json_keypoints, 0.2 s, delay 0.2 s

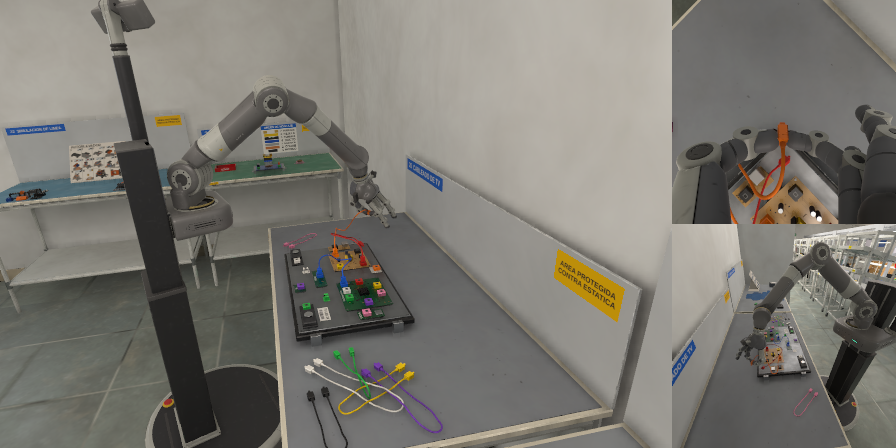R 712 -93 154, 32 20 -93, 41 -91 -6, 5, tips 0 -17 157, 30 95 176, 0 12 160, -30 96 176. Base. Camera -149 -1444 739, 43 83 -36, 87 -48 -6
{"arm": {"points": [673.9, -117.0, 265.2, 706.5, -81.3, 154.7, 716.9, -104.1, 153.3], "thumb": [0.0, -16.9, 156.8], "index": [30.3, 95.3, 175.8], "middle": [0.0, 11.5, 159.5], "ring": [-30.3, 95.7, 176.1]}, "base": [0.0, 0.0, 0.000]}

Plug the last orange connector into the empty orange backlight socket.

{"arm": {"points": [657.4, -125.8, 358.9, 693.9, -106.9, 245.7, 700.6, -125.7, 246.5], "thumb": [0.0, 4.6, 141.8], "index": [30.3, 95.4, 175.7], "middle": [0.0, -21.7, 134.4], "ring": [-30.3, 96.3, 175.4]}, "base": [-0.2, 0.0, 0.000]}
